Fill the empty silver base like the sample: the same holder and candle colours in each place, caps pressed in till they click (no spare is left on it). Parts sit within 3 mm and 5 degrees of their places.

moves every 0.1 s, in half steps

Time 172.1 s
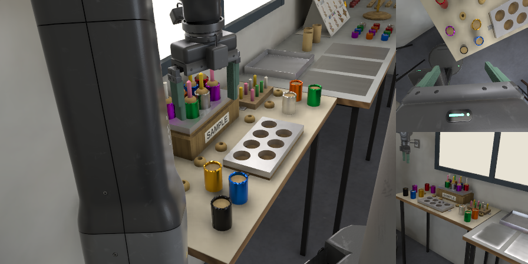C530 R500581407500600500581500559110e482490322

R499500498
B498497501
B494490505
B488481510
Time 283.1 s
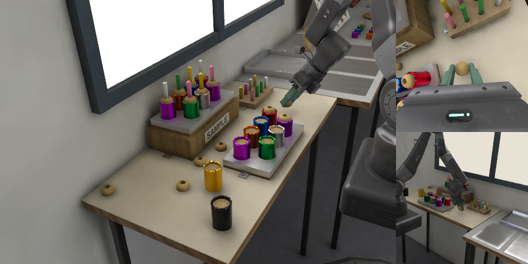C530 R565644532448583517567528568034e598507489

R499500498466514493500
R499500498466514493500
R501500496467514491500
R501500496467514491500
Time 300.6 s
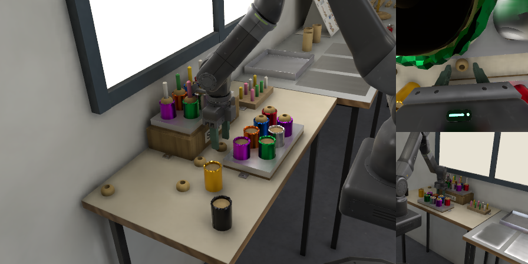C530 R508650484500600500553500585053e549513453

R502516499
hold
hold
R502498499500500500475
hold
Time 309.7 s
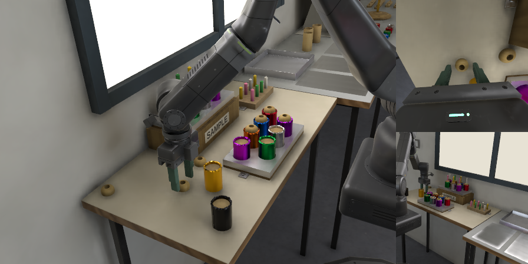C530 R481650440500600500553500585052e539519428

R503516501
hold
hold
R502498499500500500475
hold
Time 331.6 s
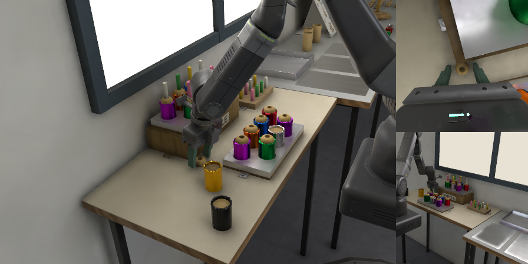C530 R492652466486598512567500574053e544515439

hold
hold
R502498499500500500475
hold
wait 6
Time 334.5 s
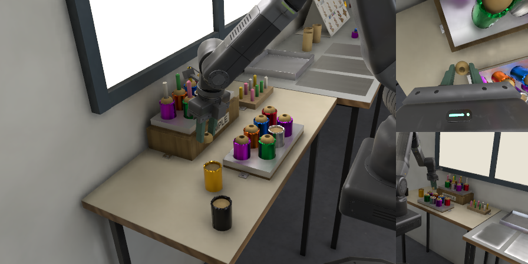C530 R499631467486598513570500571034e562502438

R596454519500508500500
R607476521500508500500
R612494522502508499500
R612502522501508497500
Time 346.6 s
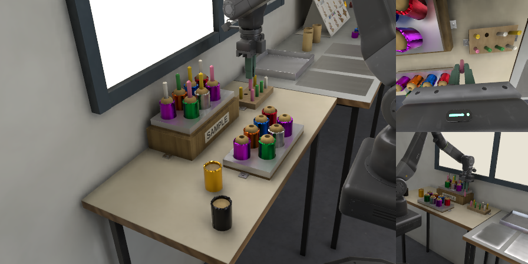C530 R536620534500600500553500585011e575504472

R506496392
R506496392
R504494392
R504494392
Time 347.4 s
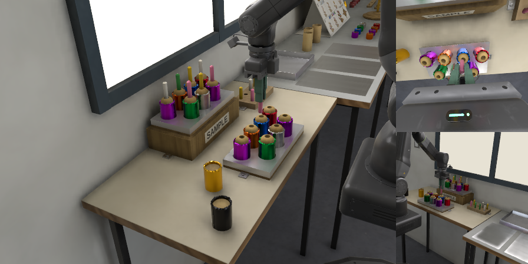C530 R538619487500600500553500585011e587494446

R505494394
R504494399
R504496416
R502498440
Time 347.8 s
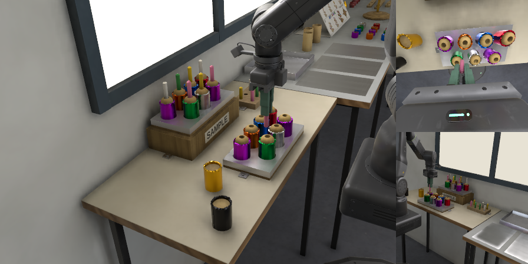C530 R538618466500600500553500585011e594491437

R502498470
R501500491
R500500500
hold
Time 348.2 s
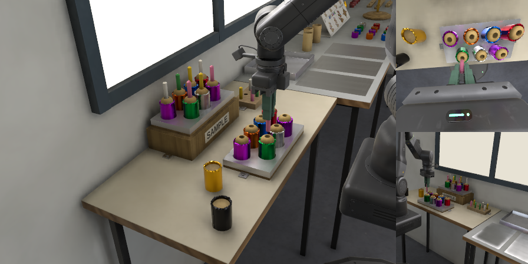C530 R538618462500600500553500585011e595491436

hold
hold
R501500502
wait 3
R501514502
R501528502
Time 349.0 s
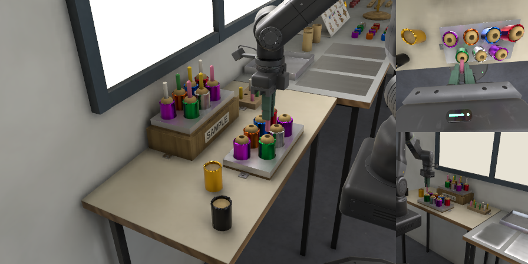C530 R538619463500600500553500585011e594491436

R500530500
R500526500
R500524500
R502524499
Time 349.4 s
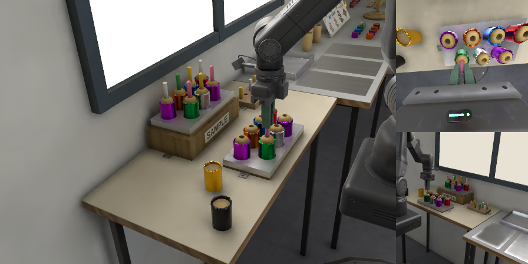C530 R538625463500600500553500585011e588492437

hold
R502510499
hold
hold
R502506499500500500511
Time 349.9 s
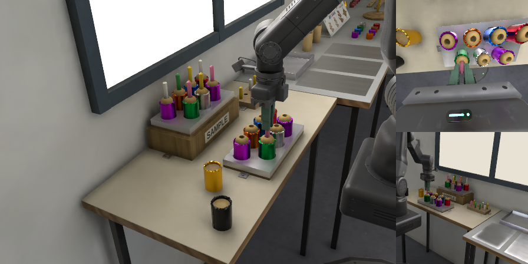C530 R538626463500600500553500585011e587493438

R502502499
hold
hold
R501498502
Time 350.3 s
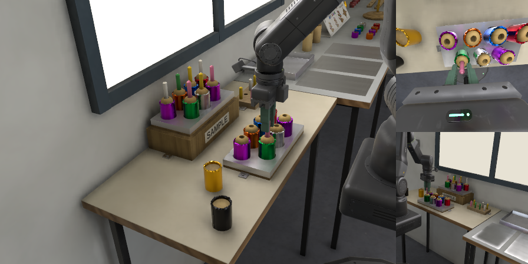C530 R538626463500600500553500585022e587493438

hold
hold
hold
R502474499
R501448504500500500505
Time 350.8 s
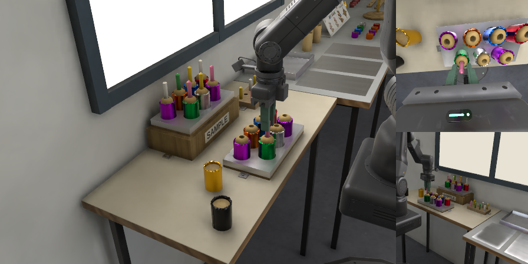C530 R538624463500600500553500585022e589492437

R504434528
R504438558
R505462585
R506490602
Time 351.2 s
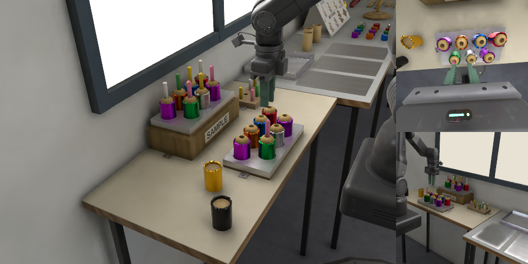C530 R539612474499600500553501585027e597491438

R505510609
R505520609
R507522608
R507522610
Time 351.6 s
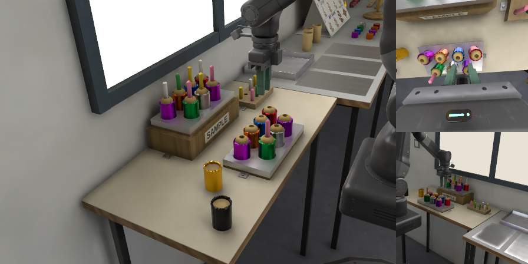C530 R540615497500600499553501585027e588494449

R507522610
R507524608
R507524608
R507522608
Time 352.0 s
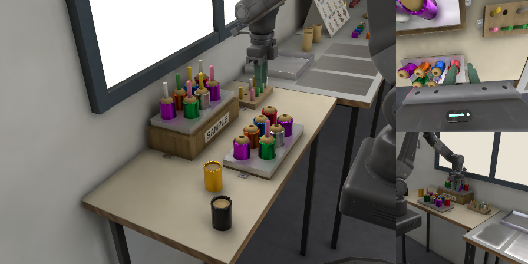C530 R542620521500600499553501585027e580499464

R507522608
R506520606
R506520606
R508520605
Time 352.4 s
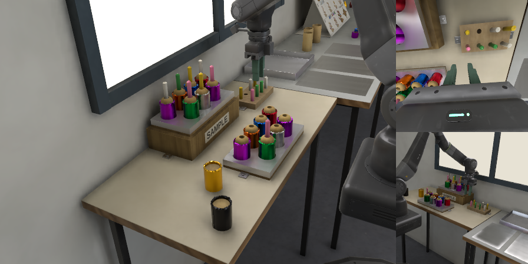C530 R543625544500600499553501585027e576508480

R508522605
R505520604
R505520604
R506518600
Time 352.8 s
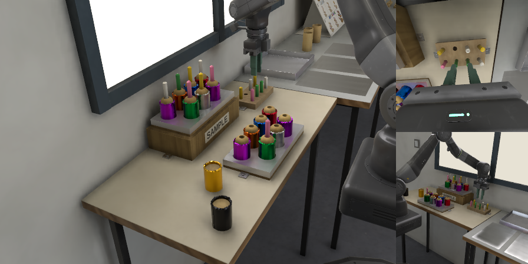C530 R545629568500600499553501585027e573520496

R506514583
R504510558
R502504529
hold
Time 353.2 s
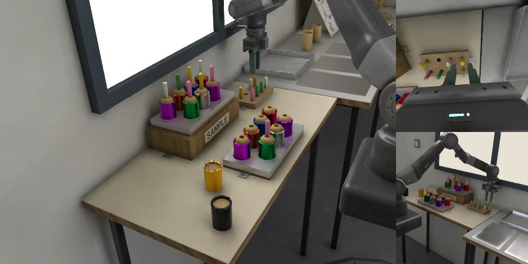C530 R546632581500600499553501585027e572528505

R501498497
hold
hold
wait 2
R501496496
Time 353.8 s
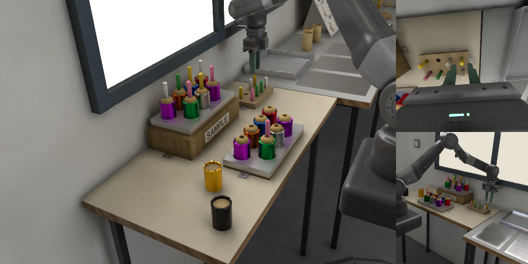C530 R546632581500600500553500585027e572528505

hold
hold
hold
R501520496
R501542496
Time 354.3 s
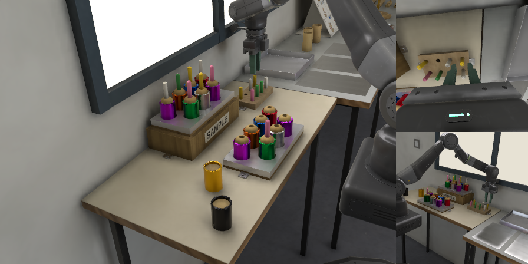C530 R546635581500600500553500585027e572529505

R499548498
R499538498
R501522497
R501506497
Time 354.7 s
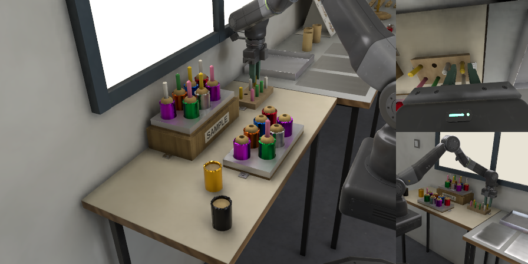C530 R546642581500600500553500585027e570532507

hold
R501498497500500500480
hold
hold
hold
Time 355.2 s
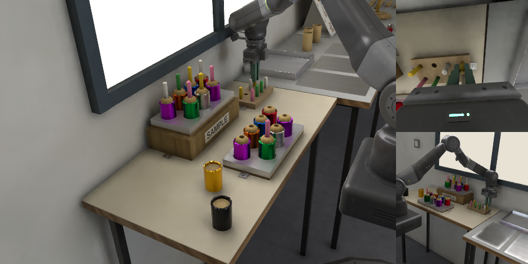C530 R546642581500600500553500585011e570532507

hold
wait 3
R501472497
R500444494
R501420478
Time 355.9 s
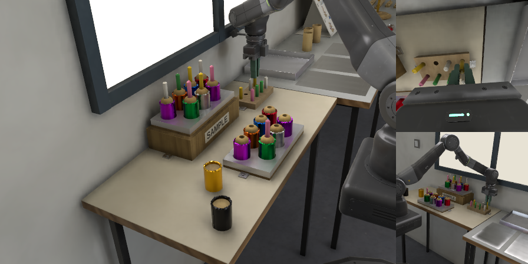C530 R546637581500600500553500585011e571530505

R501414455
R502426427
R503448406
R503468395
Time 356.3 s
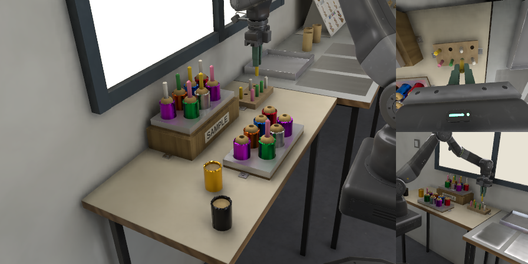C530 R546623570500600500553500585011e575516492

R504480390
R503488389
R502492387
R502492387
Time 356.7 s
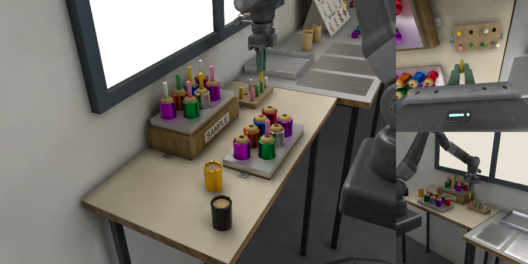C530 R546619543500600500553500585011e579505476

R503492389
R503492389
R503492389
R503490389
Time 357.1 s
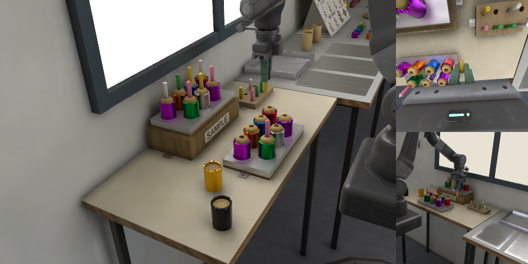C530 R546618519500600500553500585011e584497461

R503492389
R503492389
R503494389
R503496389
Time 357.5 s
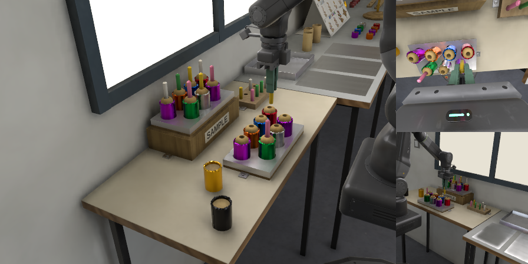C530 R547616498500600500553500585011e592492447

R503500395
R502506416
R500510441
R500508470
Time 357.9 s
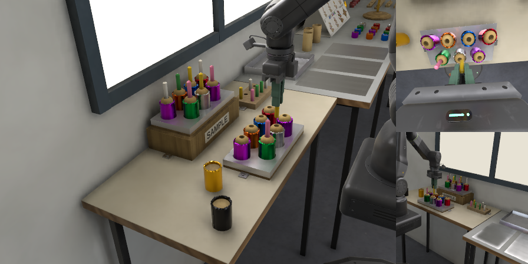C530 R547617477500600500553500585011e597491439

R501504491
R500500500
hold
hold
hold
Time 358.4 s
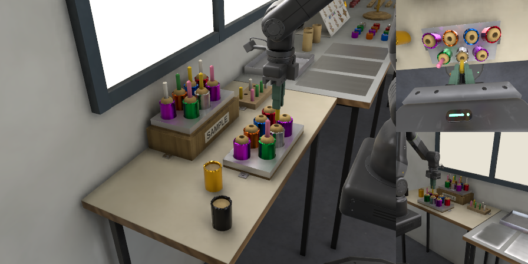C530 R547618476500600500553500585011e597491439

R499500503
hold
hold
hold
R502514499
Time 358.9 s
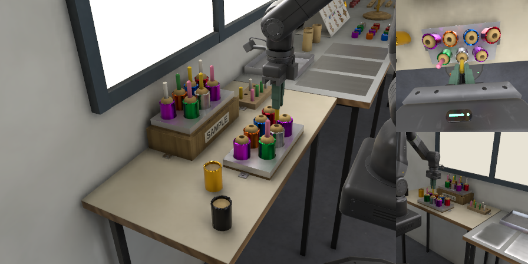C530 R547618476500600500553500585011e597491439

R502528499
R500532500
R500526500
R502524499
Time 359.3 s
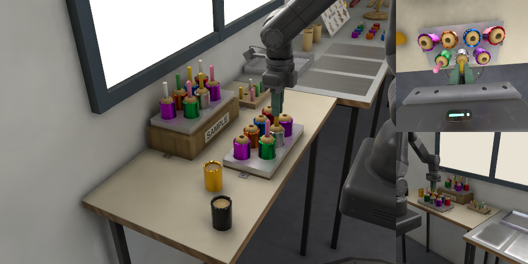C530 R547624476500600500553500585011e592492442

R502524499
R500518500
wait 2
R502506499500500500511
R500502500
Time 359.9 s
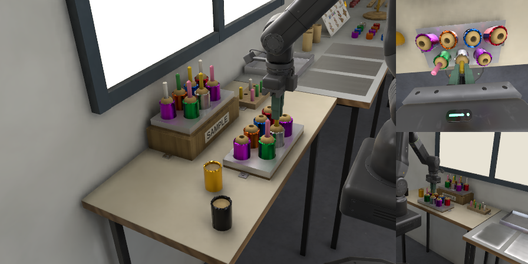C530 R547626476500600500553500585011e590492442

R500500500
hold
hold
hold
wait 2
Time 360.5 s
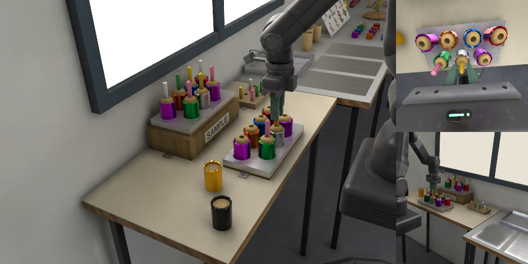C530 R547626476500600500553500585022e590492442

R502474499
R501448504500500500505
R500438530
R500444559
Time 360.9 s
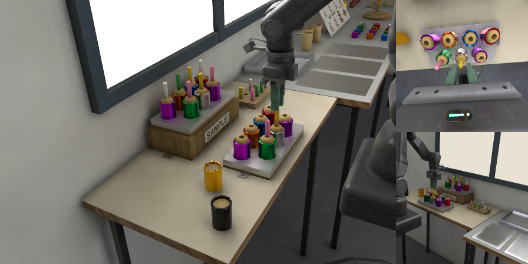C530 R547617479500600500553500585022e597491440

R497470586
R496500601
R496520608
R498528607
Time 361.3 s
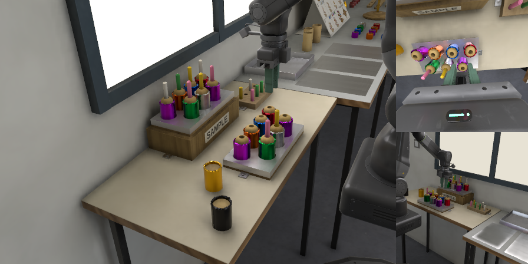C530 R546615499500600499553501585027e591493449

R497530605
R497532605
R497532605
R497530605
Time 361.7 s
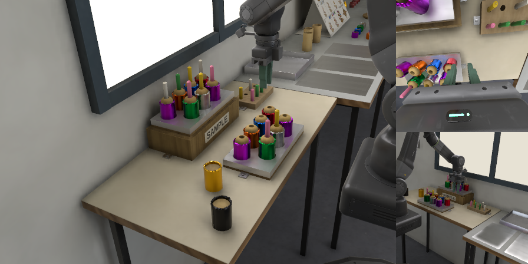C530 R546622522500600499553501585027e581499465

R497530605
R497530605
R496530603
R497528599
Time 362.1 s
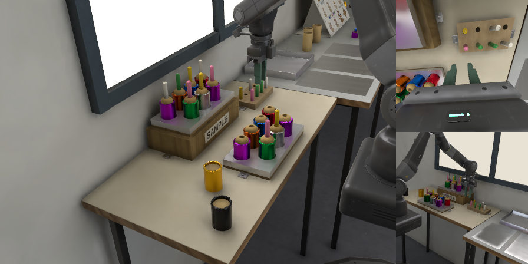C530 R545628545500600499553501585027e575509482

R499522581
R499516558
R499508528
hold
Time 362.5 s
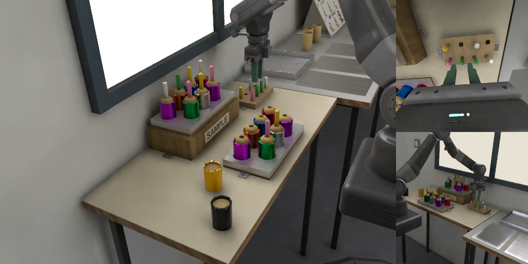C530 R545632559500600499553501585027e573516491

R499498498
hold
R501502497
R501520497
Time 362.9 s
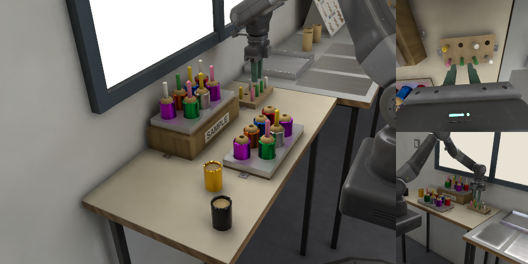C530 R545633559500600500553500585027e573516491

R501540497
R501546497
R501538497
R501520497
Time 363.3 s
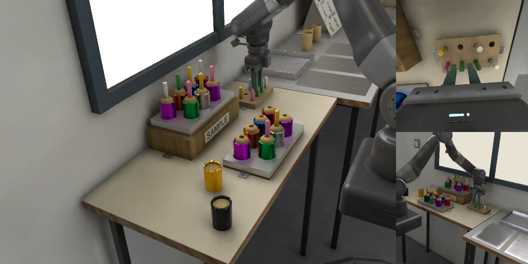C530 R545641559500600500553500585027e570520495

R501506497
hold
R501498497500500500480
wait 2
R499498498
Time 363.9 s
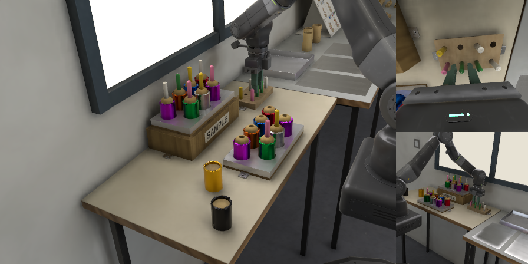C530 R545642558500600500553500585027e570521495

hold
hold
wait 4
R501498496
hold
